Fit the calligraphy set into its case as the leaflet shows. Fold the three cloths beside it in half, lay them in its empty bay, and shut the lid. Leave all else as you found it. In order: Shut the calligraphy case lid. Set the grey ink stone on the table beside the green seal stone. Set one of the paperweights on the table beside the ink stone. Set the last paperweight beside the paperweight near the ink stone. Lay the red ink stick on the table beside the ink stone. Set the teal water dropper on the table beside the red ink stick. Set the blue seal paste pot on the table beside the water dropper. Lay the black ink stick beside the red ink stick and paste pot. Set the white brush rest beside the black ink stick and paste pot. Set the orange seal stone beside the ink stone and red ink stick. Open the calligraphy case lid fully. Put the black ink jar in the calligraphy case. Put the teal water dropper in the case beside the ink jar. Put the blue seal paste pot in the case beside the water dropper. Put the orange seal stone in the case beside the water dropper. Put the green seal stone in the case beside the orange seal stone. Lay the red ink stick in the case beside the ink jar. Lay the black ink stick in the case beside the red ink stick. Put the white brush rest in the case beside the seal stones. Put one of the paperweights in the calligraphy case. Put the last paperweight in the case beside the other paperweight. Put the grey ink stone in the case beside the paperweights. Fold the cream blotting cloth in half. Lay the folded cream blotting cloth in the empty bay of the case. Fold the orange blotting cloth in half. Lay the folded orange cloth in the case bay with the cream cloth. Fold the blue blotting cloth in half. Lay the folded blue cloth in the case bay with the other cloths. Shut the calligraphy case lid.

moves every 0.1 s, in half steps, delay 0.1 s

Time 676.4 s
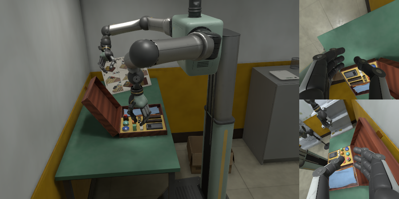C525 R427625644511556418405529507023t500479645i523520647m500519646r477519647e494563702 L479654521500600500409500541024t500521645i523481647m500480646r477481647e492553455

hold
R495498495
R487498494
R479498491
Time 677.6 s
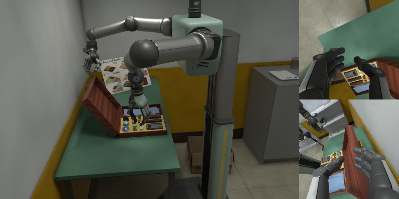C525 R399627636510556418405530508023t500479645i523520647m500519646r477519647e467560673 L479654521500600500409500541024t500521645i523481647m500480646r477481647e492553455

R455534466
R472538463
R488534464
R499524469
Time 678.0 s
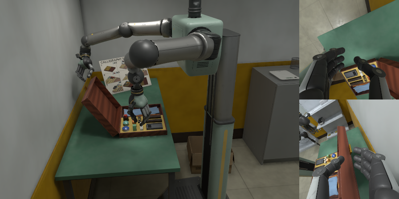C525 R392634630510556418405529508023t500479645i523520647m500519646r477519647e462566662 L479654521500600500409500541024t500521645i523481647m500480646r477481647e492553455

R504512478
R506506487
R508504491
hold
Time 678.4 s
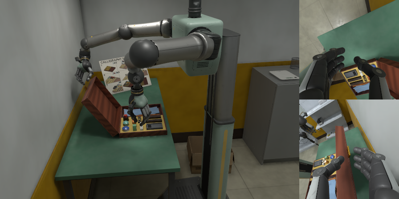C525 R392637626510556418405529509023t500479645i523520647m500519646r477519647e461569660 L479654521500600500409500541024t500521645i523481647m500480646r477481647e492553455

R505498497
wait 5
R506496499
hold
hold
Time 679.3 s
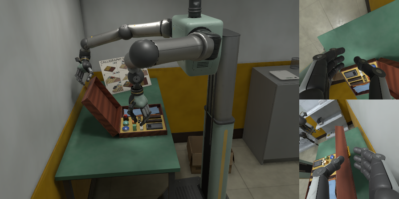C525 R392637625510556418405529509023t500479645i523520647m500519646r477519647e461569660 L479654521500600500409500541024t500521645i523481647m500480646r477481647e492553455

R506498499
hold
R505500497
R505502493
R506504487
R507508483
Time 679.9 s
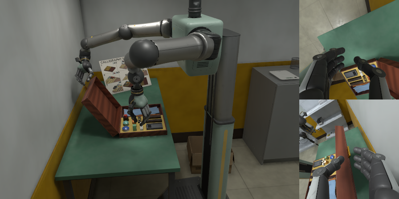C525 R392638625510556418405529509023t500479645i523520647m500519646r477519647e461570660 L479654521500600500409500541024t500521645i523481647m500480646r477481647e492553455

R507512479
R508514475
R508514473
R508514473500500498500
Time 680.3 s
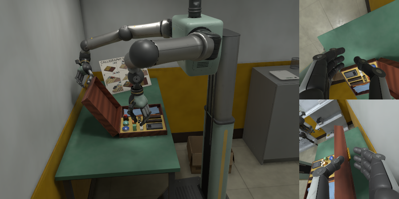C525 R392641620510556418405529509023t500479645i523520647m500519646r477519647e461572659 L479654521500600500409500541024t500521645i523481647m500480646r477481647e492553455

R507512479
R507506485
R506502491
hold
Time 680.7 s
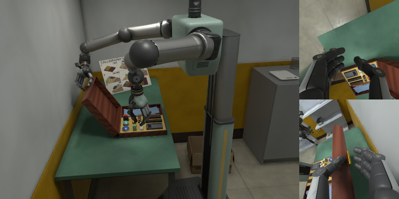C525 R393644617510556418405530509023t500479645i523520647m500519646r477519647e461573657 L479654520500600500409500541024t500521645i523481647m500480646r477481647e492553455

hold
hold
Rt500503500i500496500m500497500r500496500
R506498499t500502500i500498500m500499500r500498500
R509498497498500502500t500508497i500495498m500496499r500495498
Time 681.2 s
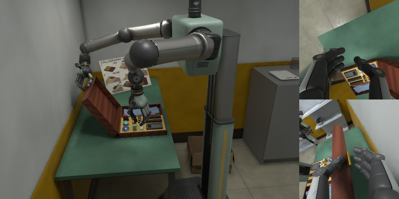C525 R393644616510556418405530509021t500480645i523518647m500518646r477518647e461574657 L479654521500600500409500541024t500521645i523481647m500480646r477481647e492553455

Rt500502500i500498500m500498500r500498500
Rt500503499i500498499r500498499
Rt500507498i500495499m500496499r500496499
Rt500500501i500499500m500499500r500499500
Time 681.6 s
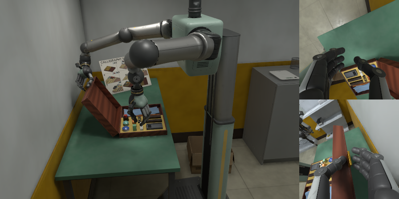C525 R393644616510555417405530508013t500485643i523514646m500516646r477514646e461574658 L479654521500600500409500541024t500521645i523481647m500480646r477481647e492553455

Rt500502500i500499500m500498500r500499500
Rt500497502i500502501m500500501r500502501
R508496499502502502500r500501501
R512492500
R516490499499500504500
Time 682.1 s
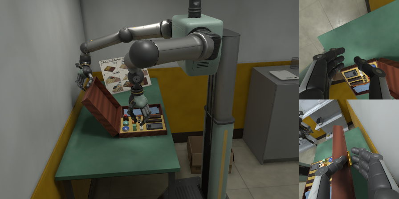C525 R393644616509556417405529509012t500485644i523514646m500515647r477515646e462574659 L479654520500600500409500541024t500521645i523481647m500480646r477481647e492553455

R520486499499500508500
R527482498498500510500
R535478500496500512500
R545474499496500513500
